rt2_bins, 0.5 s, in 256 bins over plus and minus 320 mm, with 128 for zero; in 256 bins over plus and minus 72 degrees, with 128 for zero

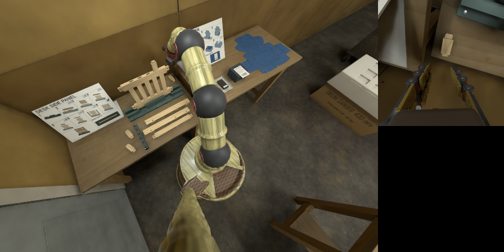R 808 -290 154, 41 -9 -91, -17 97 -17, 43. Base. Camera 25 151 955, 30 -25 -92, -63 -77 0

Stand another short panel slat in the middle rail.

0 132 127 103 142 130 114 172 128 128 128
